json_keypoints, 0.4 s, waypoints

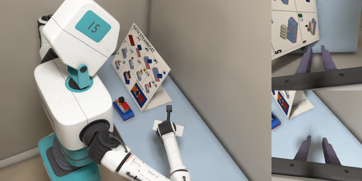R 444 -104 151, 46 45 -76, 71 -71 0, 37. L 453 560 110, 16 2 -99, -99 2 -16, 28. Base. Camera -181 -829 1433, 34 58 -74, 87 -49 2
{"right": {"points": [388.7, -159.0, 242.7, 423.5, -84.4, 151.0, 463.5, -124.5, 151.0]}, "left": {"points": [433.4, 558.0, 228.8, 429.0, 560.7, 106.5, 476.2, 559.7, 114.2]}, "base": [0.0, 0.0, 0.000]}

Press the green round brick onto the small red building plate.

{"left": {"points": [473.3, 576.2, 210.3, 470.4, 582.6, 88.1, 517.5, 582.0, 96.3]}, "base": [0.0, 0.1, 0.000]}
